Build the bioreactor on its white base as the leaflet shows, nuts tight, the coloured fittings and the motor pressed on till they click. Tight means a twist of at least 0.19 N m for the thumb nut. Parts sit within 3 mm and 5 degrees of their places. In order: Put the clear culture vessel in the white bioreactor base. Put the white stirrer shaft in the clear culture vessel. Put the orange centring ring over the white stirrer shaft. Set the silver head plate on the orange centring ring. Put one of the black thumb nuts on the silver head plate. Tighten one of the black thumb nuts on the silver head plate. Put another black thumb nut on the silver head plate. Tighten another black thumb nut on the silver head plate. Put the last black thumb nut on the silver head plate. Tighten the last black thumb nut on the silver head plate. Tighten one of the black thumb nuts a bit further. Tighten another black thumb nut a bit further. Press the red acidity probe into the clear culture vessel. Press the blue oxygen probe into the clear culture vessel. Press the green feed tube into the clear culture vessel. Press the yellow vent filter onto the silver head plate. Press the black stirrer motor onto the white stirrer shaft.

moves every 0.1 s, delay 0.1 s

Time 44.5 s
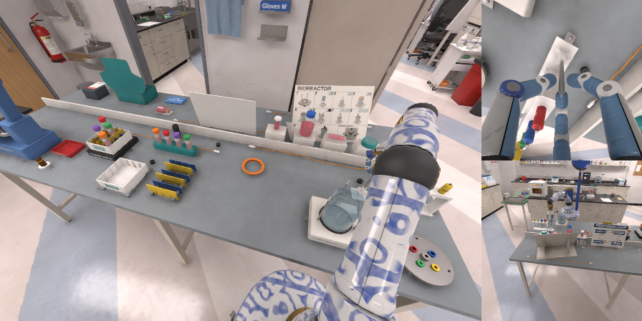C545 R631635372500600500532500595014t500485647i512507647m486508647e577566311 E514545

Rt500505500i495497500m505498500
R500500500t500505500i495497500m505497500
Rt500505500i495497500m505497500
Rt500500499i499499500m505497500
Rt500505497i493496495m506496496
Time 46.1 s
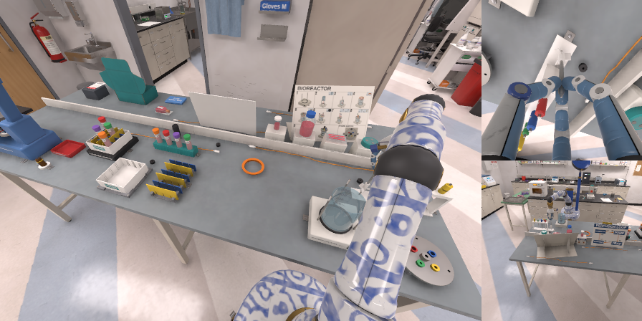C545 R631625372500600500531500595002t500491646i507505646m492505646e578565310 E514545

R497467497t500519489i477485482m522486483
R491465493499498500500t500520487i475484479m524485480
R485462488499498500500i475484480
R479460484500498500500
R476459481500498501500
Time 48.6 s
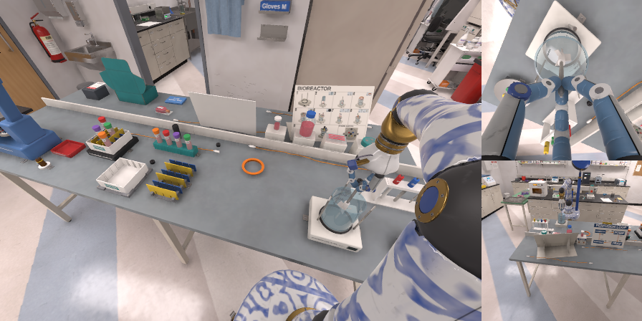C545 R589611338499600499519501598002t500490646i507504646m492505646e551534269 E514545

hold
R500502500
R500504500501500501500
R500505500
R500505499500500501500
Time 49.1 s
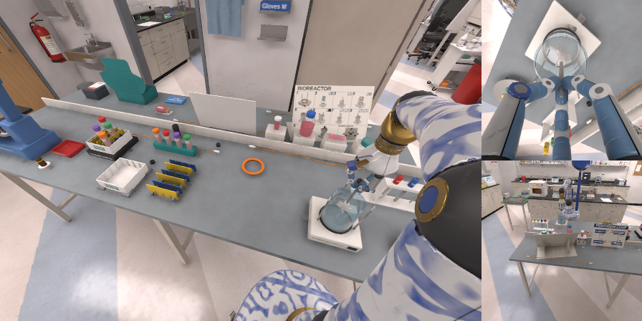C545 R589612338498600500519501598002t500490646i507504646m492504646e551534269 E514545

R500505499
R500504500
R500504500
R500505500
R500505500
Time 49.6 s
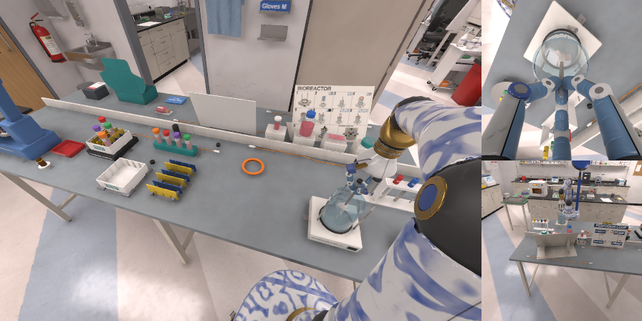C545 R589615338497600499519501598002t500490646i507504646m492504646e551534270 E514545

R500505500
R500505500
R500505500
R500505500
R500505500
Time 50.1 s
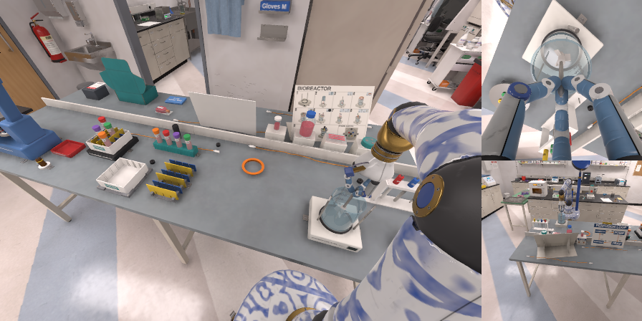C545 R589618338497600499519501598002t500490646i507504646m492504646e551534271 E514545

R500505500t500516491m516488488
R500504500
R500504500
R500505499
R500505499
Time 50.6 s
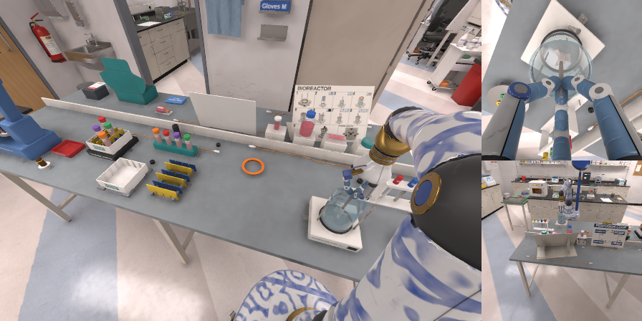C545 R589620338497600499519501598002t500490646i507504646m492504646e552534272 E514545

R500505500
R500505500
R500505500
R500504500
R500504500
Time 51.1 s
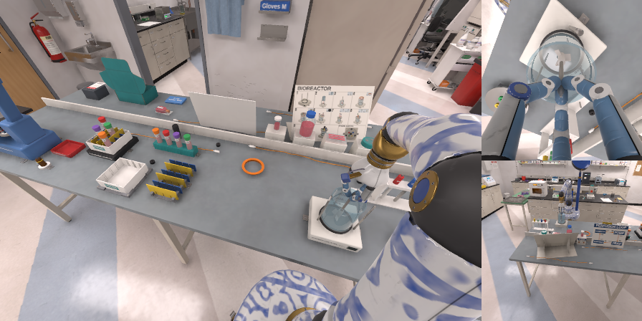C545 R589624338497600499519501598002t500490646i507504646m492504646e552534272 E514545

R500505500
R500505500
R500500500
Rt500518489i480488485m518487486
hold
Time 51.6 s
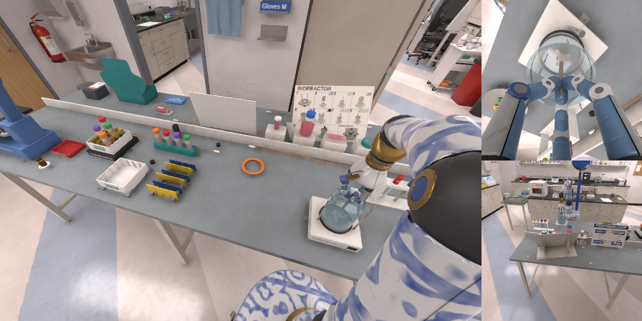C545 R589625338497600499519501598002t500490646i507504646m492504646e552535273 E514545

hold
Ri481487486
hold
Rt500517490i482488487m518488487
Rt500508496i491494495m509494495
R500500500500499500500t500499500i499500500m500499500
Ri501500500m499500500
R500500500500499500500t500499500i501501500m499501500
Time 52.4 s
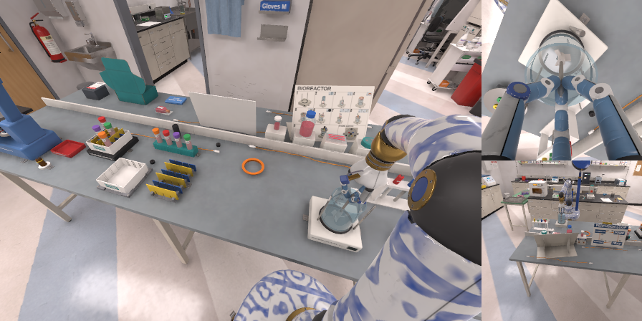C545 R589625338497600499518501598006t500488647i509505647m490505647e552534273 E514545

R500492500t500499499i502501499m499501499
R500478500500501499500t500497499i503502499m497502499
R500470500501502498500t500491500i509505500m492505500
R499469500500501498500t500486500i513507500m488507500
R500478500t500483501i515509501m485509501
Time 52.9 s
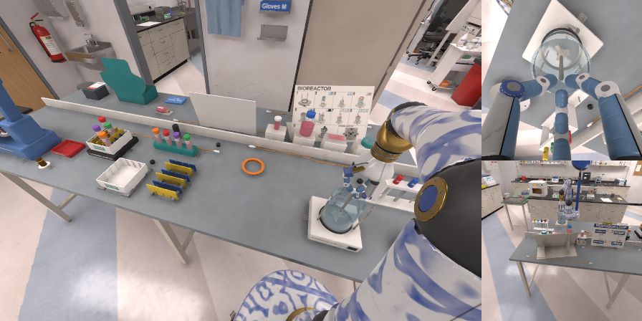C545 R589613338499600500519500598023t500479646i516509646m483509646e551533269 E514545

R500491500500500499500t500488500i512507500m488507500
hold
hold
R499500502m499501500
R492499510500497500500t500494500i505503500m495503500
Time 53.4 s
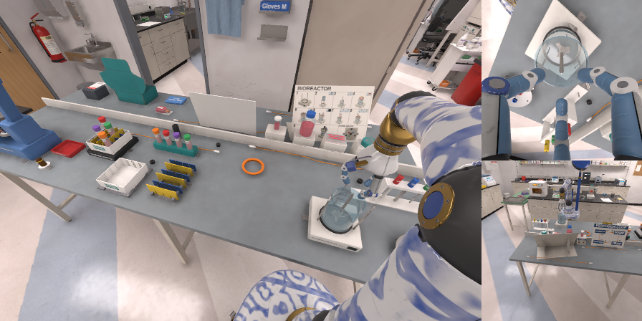C545 R589611338500600500519500598049t500467646i528516646m472516646e550533268 E514545

R483498520500495500500t500489500i510506500m490506500
R475498530500493500500t500485500i514508500m486508500
R470498537500491501500t500483500i515509500m485509500
R467498540500490501500t500483500i516509500m484509500
R466498540500490500500t500483500i516509500m484509500
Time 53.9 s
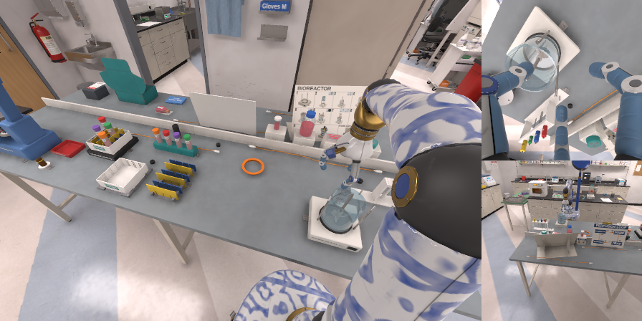C545 R575610355500600499505501600091t500446647i546526647m454527647e549536279 E514545

R466497540501489500500t500483500i516509500m484509500
R467497540501489500500t500487500i514508500m486508500
R467498540501490500500t500490500
R466498540501490500500t500493500
R467497540501490500500t500496500
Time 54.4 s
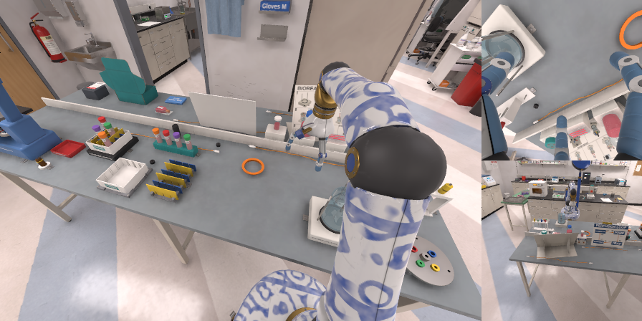C545 R556608376500600499485501599134t500425647i565537647m435537647e546544296 E514545

R468498539501490501500t500501500
R473499532501492501500t500502500
R480499524501494500500t500501500
R490498513
hold
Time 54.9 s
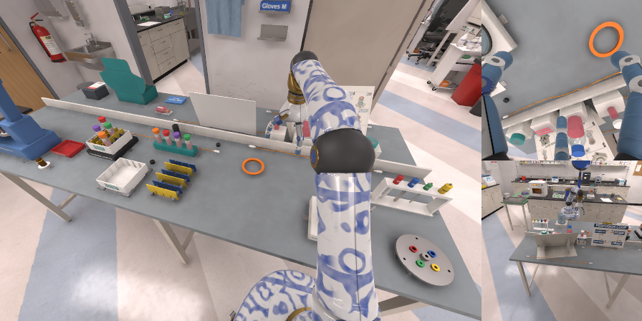C545 R544607391500600500472501596134t500425647i565537647m435538647e543556311 E514545

hold
hold
R500500500
B500506499
B500515497
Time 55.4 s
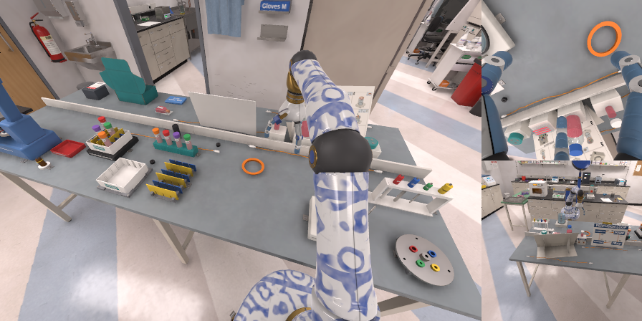C545 R544607392500600500473500596134t500425647i565537647m435538647e543556311 E514545

B499525496
B499533495
B499539493
B499543492
B499544492
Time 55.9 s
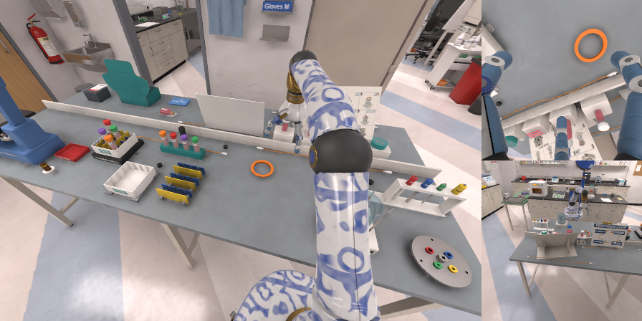C545 R544607392500600500472500596134t500425647i565537647m435538647e543556311 E514545

B500542493
B500537494
B499530495
B499521496
B500510498
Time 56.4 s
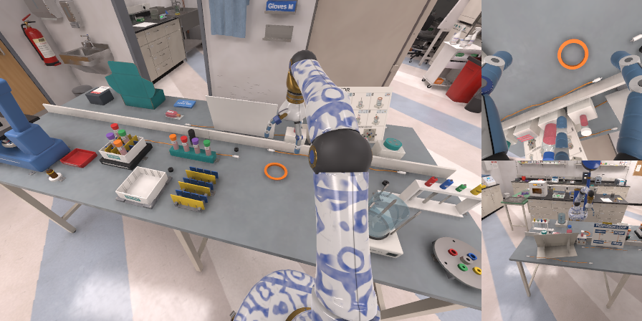C545 R544607392500600500472500596134t500425647i565537647m435538647e543556311 E514545

hold
hold
hold
hold
hold
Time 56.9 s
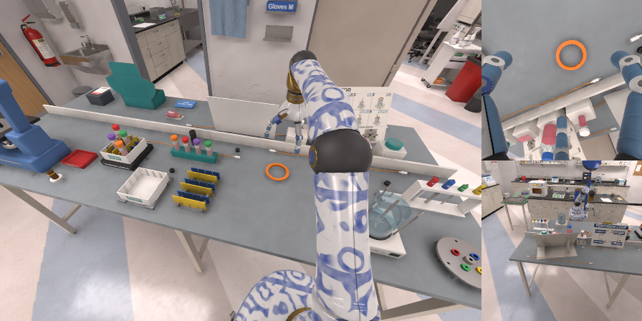C545 R544607392500600500472500596134t500425647i565537647m435538647e543556311 E514545

R501511505
R501524512
R501536518
R502542521
R502546520
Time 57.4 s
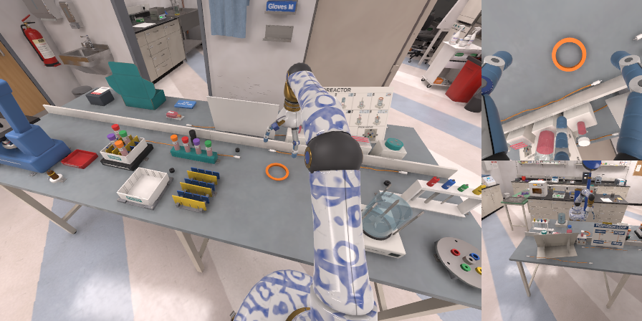C545 R545621399500600500473500596134t500425647i565537647m435538647e543563318 E514545

R502548517
R501549513
R501550510
R501551506
R500549502
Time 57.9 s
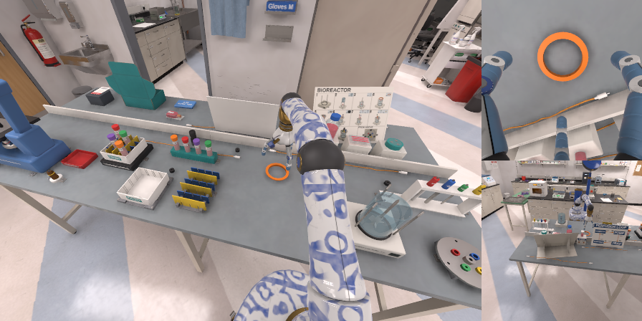C545 R545649405500600499472501596134t500425647i565537647m435538647e544574325 E514545

R500540500
R500530500
R500516500
hold
hold
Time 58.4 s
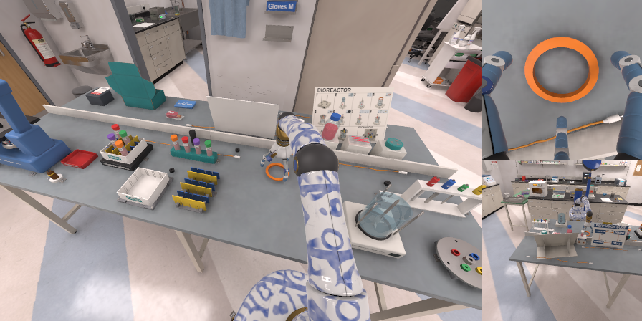C545 R545662405500600500472500596134t500425647i565537647m435538647e544578327 E514545

hold
hold
R500506499t500503500i498499500m502499500
R500512499t500503501i496498501m504498501
R500514499t500511502i486492503m514492503
R500512500t500501500i499500500m502499500
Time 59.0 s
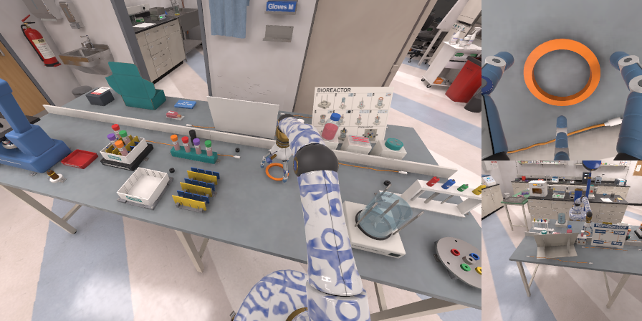C545 R545666405500600500472500596128t500428647i562536648m438536647e544579328 E514545

R500507500t500507500i490494501m510494501
Rt500496499i506503498m494503498
Rt500496499i505503498
Ri508504498m493504498
Rt500504499i500500499m501500499
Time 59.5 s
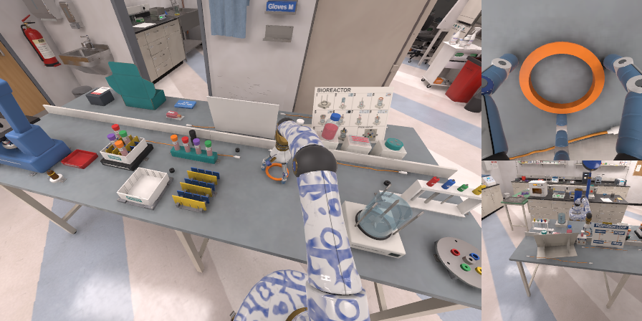C545 R545668405500600500472500596125t500429647i561535647m439535647e544580328 E514545

Rt500511500i493496500m508496500
Rt500515500i490494500m511494500
Rt500510500i490494500m510494500
Rt500502500i496498500m503498500
Rt500496501i495497501m505497501
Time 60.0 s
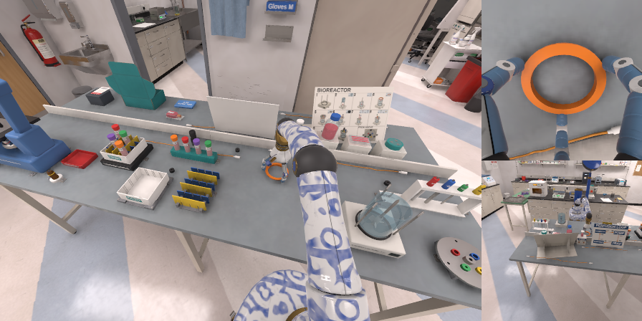C545 R545668405500600500472500596107t500440647i555531647m447531646e544580328 E514545

Rt500501501i489494501m511494501
Rt500507501i485492501m515492501
Rt500509500
Ri487494500m513494500
hold
Ri487493500
hold
R500498500
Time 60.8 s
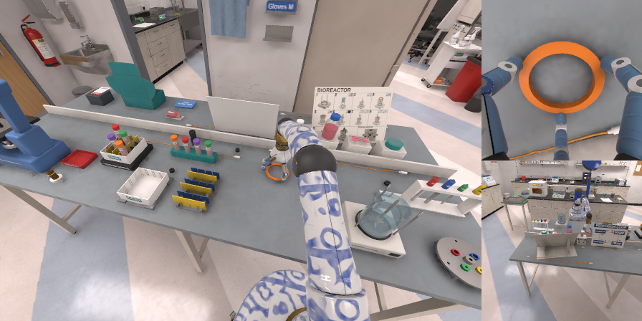C545 R545668405500600500472500596106t500438647i554530647m448529647e544580328 E514545

R500487500500502501500
R500474500500503501500
R500463500500504500500
R500458500499504500500
R501457500499504500500
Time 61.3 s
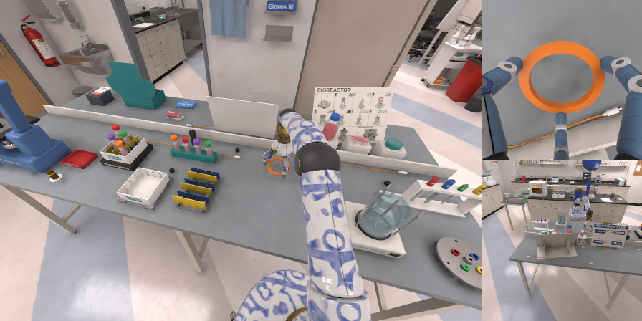C545 R545654405499600500478500597106t500438647i554530647m448529647e544575325 E514545

R502457499500505500500i487492501
R506458495500505500500
R512461488499505500500
R521466480499506500500
R529472472500506500500
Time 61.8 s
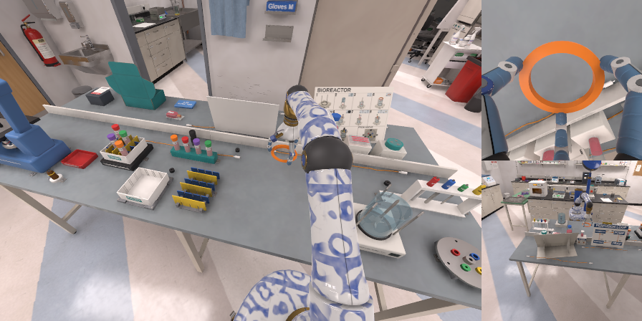C545 R550632400500600500487500599106t500438647i554529647m448529647e546565319 E514545

R534478467500506500500i487492500m512493500
R536481465499506500500
R536482465499506500500
R537482465499505500500
R537483465499505500500
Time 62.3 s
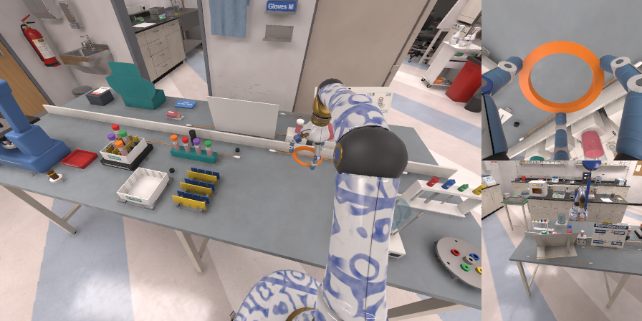C545 R570622382499600501498499600106t500438647i554529647m448528647e552549303 E514545

R537483465499506500500
R536483466499506500500
R537483465499506500500
R537485465499505499500
R537488464499505499500
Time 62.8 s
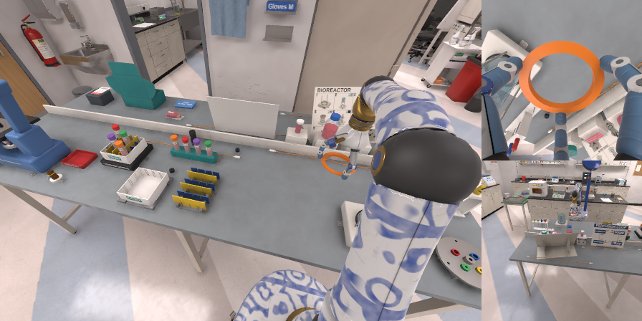C545 R592612361500600500510500600106t500438647i554529647m448528647e556541289 E514545

R538493464499506500500
R538497464499506500500
R539498463499506500500i488492500m511493500
R538498464499505500500
R537500465499505500500
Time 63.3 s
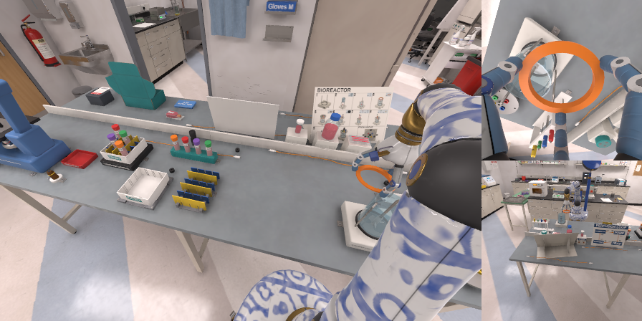C545 R610611343499600500519500598106t500438647i554529647m448528647e560538280 E514545

R533502468499505500500
R523510478500504499500
R512519488500502499500
R504522496
R501520499
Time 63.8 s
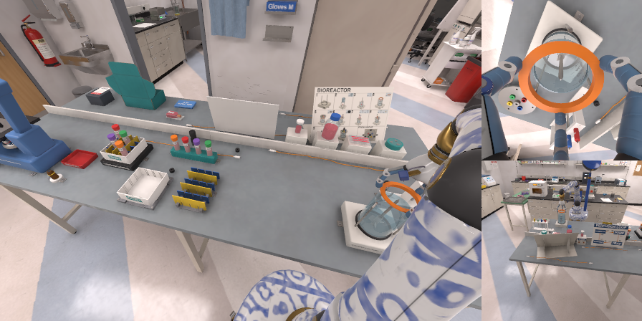C545 R621619332499600499525501597106t500437647i554528647m448528647e563538279 E514545

R500512500
Ri489491500
hold
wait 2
R500500500
R500502500
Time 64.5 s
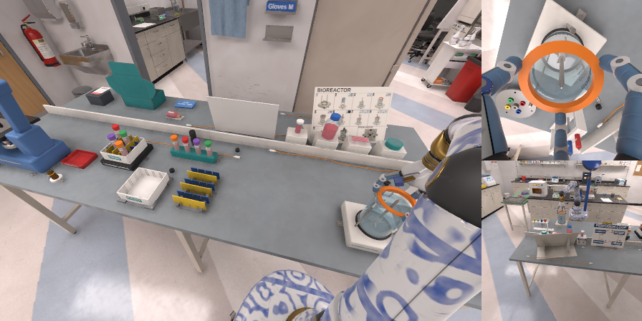C545 R621621332500600499525501597106t500437647i554528647m448528647e564538279 E514545

R500504500
R500505500
R500505500501500499500
R500505500
R500505500500500500500
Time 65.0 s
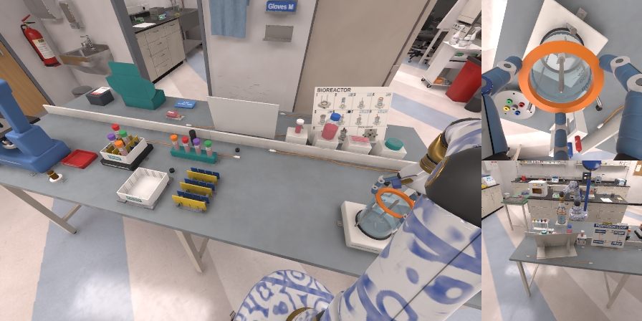C545 R621624332500600500525500597106t500437647i554528647m448528647e564539279 E514545

R500505500m511492500
R500505500
R500504500
R500504500
R500503500
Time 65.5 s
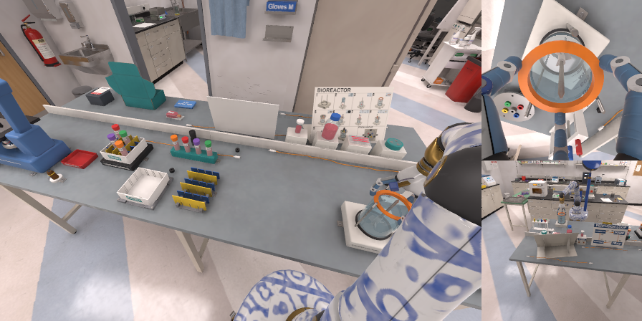C545 R621627332500600500525500597106t500437647i554528647m448527647e564539280 E514545

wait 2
Rt500505500i494496500m505497500
R500500500500499500500t500501500i500500501m500500501
Rt500499500i501500500m499500500
R500499500500499500500t500498500i501501500m499501500
R500492500500500500500t500498500i502501500m499501500
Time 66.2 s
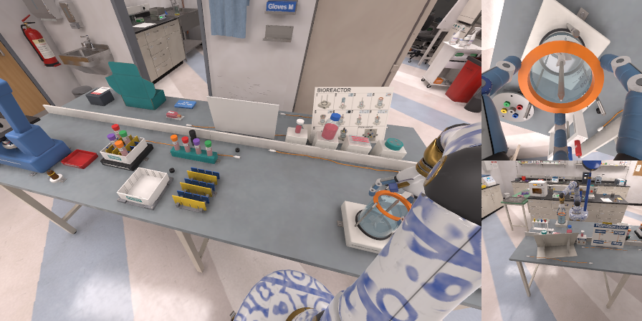C545 R621627333500600500524500597109t500435647i556529647m446528647e564539280 E514545

R500482500500501500500t500497500i502501500m498501500
R500473500t500494500i506504500m493505500
R500469500500501500500t500496500i504505500m494506500
R500473500
R500480500m499503499
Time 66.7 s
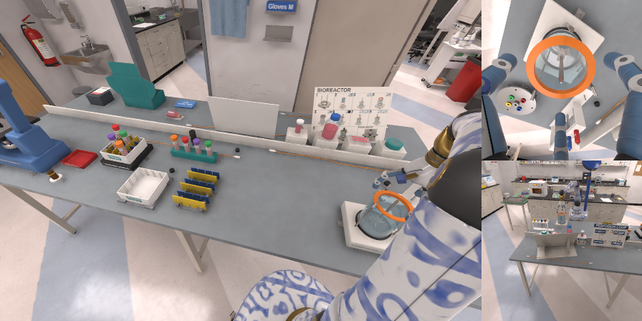C545 R621614333500600500525500597123t500430647i561533647m440533647e562538277 E514545

R501489500i500501499
hold
hold
Ri500501500
E497500
E480502
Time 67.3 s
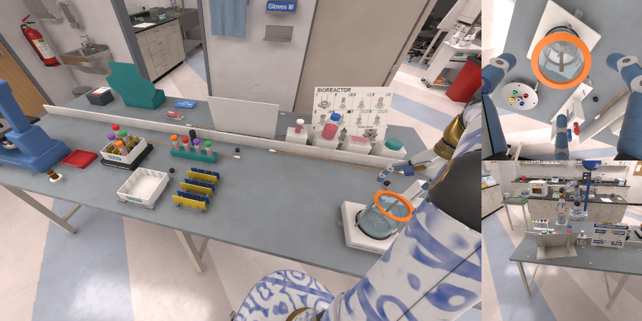C545 R621611333500600500525500597124t500429647i561535647m440535646e562538277 E514545

E452505
E423509
E409511
E418510
E446506
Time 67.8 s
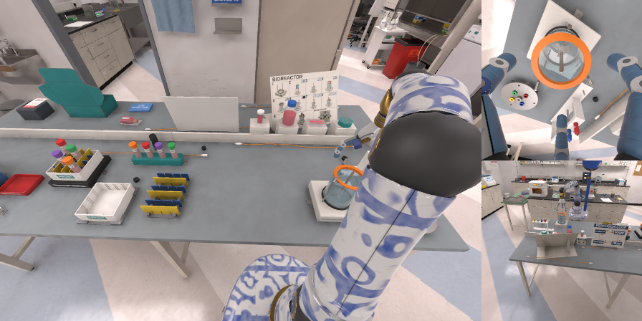C547 R584610366500600500494500600124t500429647i561535647m440535646e545537295 E496547

hold
hold
hold
hold
hold
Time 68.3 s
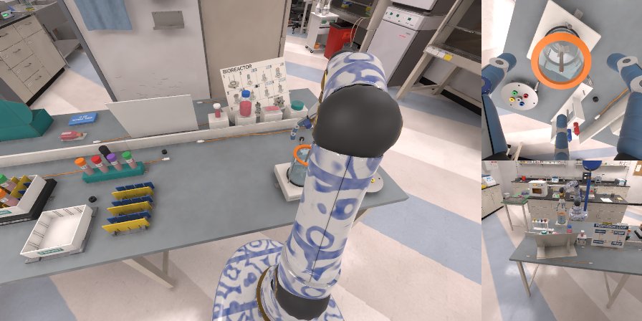C548 R565610376500600500480500598124t500429647i561535647m440535646e536537301 E488548

hold
Rm499500500
Rt500494499i506503499m494503499
Rt500481493i518510494m482510494
Rt500469486i528516487m472516487
Rt500470483i528516484m472516484
Ri518511487m481511487
Rt500492493
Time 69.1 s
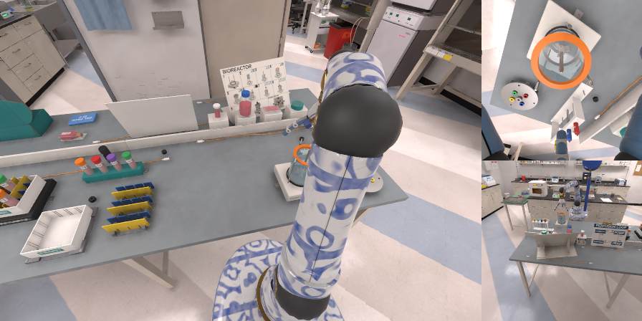C548 R565610376500600500480500598142t500394630i593553632m407553631e536537301 E488548

Ri503502497m497502497
hold
R502500500t500503502i498498502m503499502
R514500500t500505504i495497503m505497503
R529500500t500505504m505497503
R543501501t500505504i496498502m505497503
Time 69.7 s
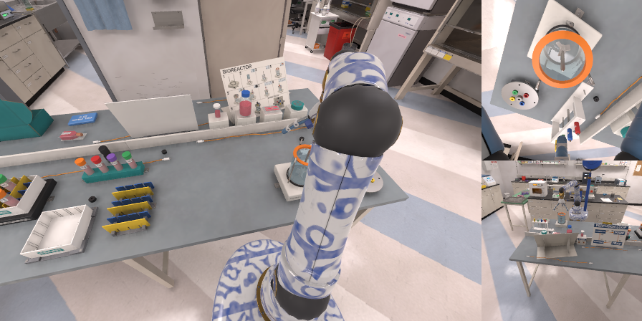C548 R571610376500600500480500598142t500396631i590552632m410552633e538537302 E488548

R551501502t500504504i495497503m504498503
R555501501500500500500t500504504e519514522
R555501501t500501501i496498503m504497503e521516522
R555502501t500501501i499500501m501499501
R555504501
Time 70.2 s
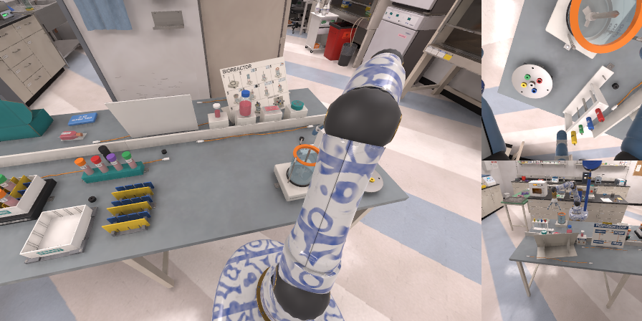C548 R597610377499600499480500598142t500400635i585549636m415549636e550545314 E488548

R552512501
R548522501
R540535501
R532543501
R527548501
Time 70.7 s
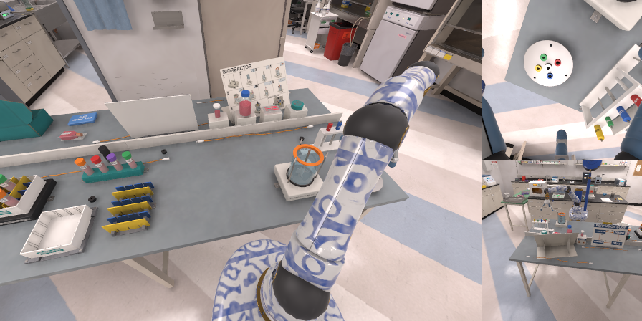C548 R622622377499600499480501598142t500401635i585550636m414549636e565558322 E488548

R524549501
R521551500
R517551500
R511543500
R505532501
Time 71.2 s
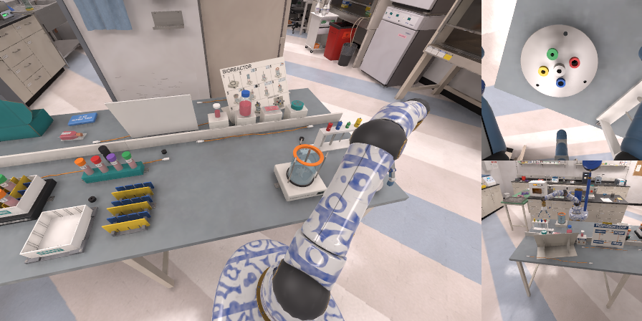C548 R634649377499600499480501598142t500401635i585550636m414549636e574570327 E488548

R501517501
hold
R499500500
hold
hold
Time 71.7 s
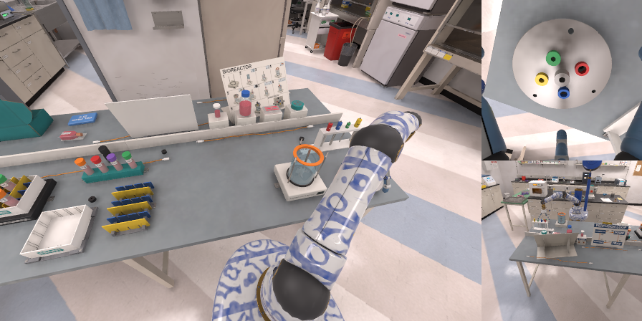C548 R635655377500600500480500598142t500401635i585550636m414549636e575571327 E488548

R500507501t500503502i498498502m503499502
R501514501t500504502i496497503m505498503
R501520501t500503502i498499502m502499502
R500521500t500503501i497498502m504498502
R500520499t500506503i492495504m508495504
